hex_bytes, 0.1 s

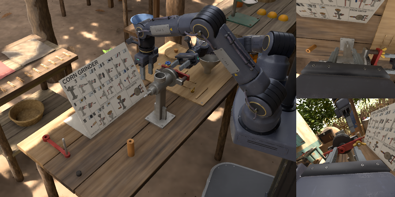R 127 838 1234, -63 0 -78, -73 34 59, 52. L -11 812 1144, 0 100 0, 62 0 79, 43. Base. Camera 1856, 0 64 77, 100 1 0

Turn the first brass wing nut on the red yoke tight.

86B80680080080080087B8008008008008008009AD800800800
